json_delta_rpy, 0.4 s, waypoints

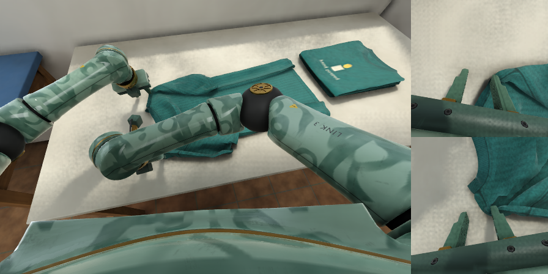R 342 152 827, 35 -2 -94, 20 -97 10, 40. L 610 221 828, 40 -1 -92, 20 -98 10, 40. Base. Camera 148 -3 1310, 46 -2 -89, -5 -100 0

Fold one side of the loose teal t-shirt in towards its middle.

{"right": {"position": {"x": -5.4, "y": 22.7, "z": -0.5}, "rotation": {"roll": 5.2, "pitch": 1.2, "yaw": 0.0}}, "left": {"position": {"x": -4.7, "y": 22.8, "z": -0.6}, "rotation": {"roll": 5.3, "pitch": 1.2, "yaw": 0.0}}, "base": {"forward": -0.1, "left": 0.1, "turn_left": 0.0}}
